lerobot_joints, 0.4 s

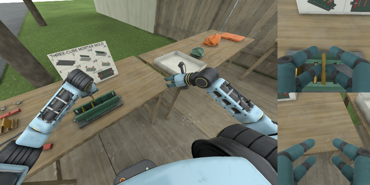R joints -30 58 36 133 58 -61 105, 471 -371 176, 76 11 -64, 14 -99 0, 30, tips 19 -23 131, 19 23 132, -19 23 131, -19 -23 131. L joints 54 21 -51 100 21 -102 154, 583 115 152, 58 16 -80, 28 -96 1, 18, tips 19 18 131, 19 -17 131, -19 -10 129, -19 10 128. Torso joints 704. Base. Camera 125 -29 562, 62 -24 -75, -36 -93 0
{"right_j1.pos": -30.4, "right_j2.pos": 57.8, "right_j3.pos": 36.1, "right_j4.pos": 133.2, "right_j5.pos": 58.1, "right_j6.pos": -60.5, "right_j7.pos": 104.9, "right_grip.pos": 27, "right_thumb_x.pos": 18.6, "right_thumb_y.pos": -22.8, "right_thumb_z.pos": 131.0, "right_index_x.pos": 18.6, "right_index_y.pos": 23.2, "right_index_z.pos": 131.6, "right_middle_x.pos": -18.6, "right_middle_y.pos": 23.3, "right_middle_z.pos": 131.3, "right_ring_x.pos": -18.6, "right_ring_y.pos": -23.2, "right_ring_z.pos": 130.8, "left_j1.pos": 53.9, "left_j2.pos": 20.5, "left_j3.pos": -51.2, "left_j4.pos": 99.9, "left_j5.pos": 21.1, "left_j6.pos": -102.3, "left_j7.pos": 154.2, "left_grip.pos": 16, "left_thumb_x.pos": 18.6, "left_thumb_y.pos": 17.5, "left_thumb_z.pos": 130.8, "left_index_x.pos": 18.6, "left_index_y.pos": -17.1, "left_index_z.pos": 131.0, "left_middle_x.pos": -18.6, "left_middle_y.pos": -9.6, "left_middle_z.pos": 128.5, "left_ring_x.pos": -18.6, "left_ring_y.pos": 9.8, "left_ring_z.pos": 128.2, "t1.pos": 703.6, "forward.pos": 0.0, "left.pos": 0.0, "turn_left.pos": 0.0}

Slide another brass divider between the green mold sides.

{"right_j1.pos": -30.4, "right_j2.pos": 57.7, "right_j3.pos": 36.2, "right_j4.pos": 133.2, "right_j5.pos": 58.2, "right_j6.pos": -60.5, "right_j7.pos": 104.8, "right_grip.pos": 27, "right_thumb_x.pos": 18.6, "right_thumb_y.pos": -22.8, "right_thumb_z.pos": 131.0, "right_index_x.pos": 18.6, "right_index_y.pos": 24.1, "right_index_z.pos": 131.5, "right_middle_x.pos": -18.6, "right_middle_y.pos": 24.3, "right_middle_z.pos": 131.2, "right_ring_x.pos": -18.6, "right_ring_y.pos": -24.2, "right_ring_z.pos": 130.8, "left_j1.pos": 54.2, "left_j2.pos": 14.9, "left_j3.pos": -54.5, "left_j4.pos": 95.6, "left_j5.pos": 18.7, "left_j6.pos": -101.7, "left_j7.pos": 156.6, "left_grip.pos": 16, "left_thumb_x.pos": 18.6, "left_thumb_y.pos": 17.5, "left_thumb_z.pos": 130.8, "left_index_x.pos": 18.6, "left_index_y.pos": -16.5, "left_index_z.pos": 131.4, "left_middle_x.pos": -18.6, "left_middle_y.pos": 1.6, "left_middle_z.pos": 123.0, "left_ring_x.pos": -18.6, "left_ring_y.pos": -1.0, "left_ring_z.pos": 122.8, "t1.pos": 703.5, "forward.pos": 0.0, "left.pos": 0.1, "turn_left.pos": 0.0}
